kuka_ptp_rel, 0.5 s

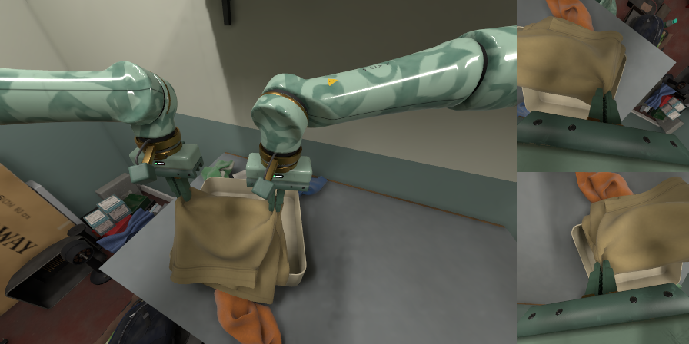R joints 126 18 -107 109 -93 89 -116, 398 -36 257, 0 0 -100, 12 99 0, 3. L joints 125 42 -107 116 140 -100 94, 418 167 268, 0 -1 -100, 11 99 -1, 4. Torso joints 330. Base. Head 0 40. Camera 156 0 556, 76 0 -64, 0 -100 0

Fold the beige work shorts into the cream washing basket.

R: PTP_REL {A1 -0.10, A2 0.07, A3 -0.11, A4 -0.22, A5 0.00, A6 -0.01, A7 -0.30}
R: GRIP(1.4)
L: PTP_REL {A1 -0.15, A2 -0.23, A3 -0.01, A4 -0.37, A5 0.01, A6 -0.03, A7 -0.13}
L: GRIP(0.4)
SET_base({forward 4.2, left -0.8, turn_left 0.01})
